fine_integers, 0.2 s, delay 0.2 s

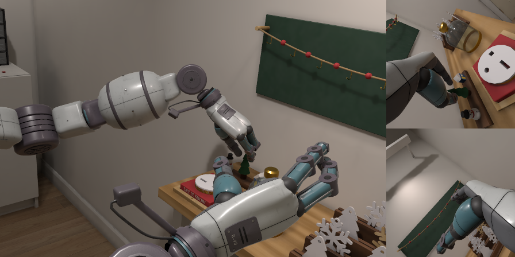R 741 -206 317, 65 75 12, 70 -65 30, 119, tips 21 -14 152, 30 130 154, 6 130 155. L 1003 246 97, 52 8 -85, -28 96 -8, 13, tips 21 -33 153, 23 -80 155, 8 -54 93. Camera 409 -632 557, 41 84 -35, 91 -41 8
74133,-20584,31674,-15410,-10222,-20118,11900,2126,-1354,15192,2995,12955,15362,573,13024,15452,100322,24598,9724,-4007,25529,31,1333,2135,-3349,15331,2323,-8024,15504,819,-5421,9264

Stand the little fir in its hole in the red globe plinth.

74118,-20561,31689,-15400,-10220,-20118,11900,2125,-1353,15192,2996,12954,15362,572,13023,15453,100827,24929,7992,-4006,25504,26,207,2138,-4093,15333,2451,-7066,15513,810,-5430,9264
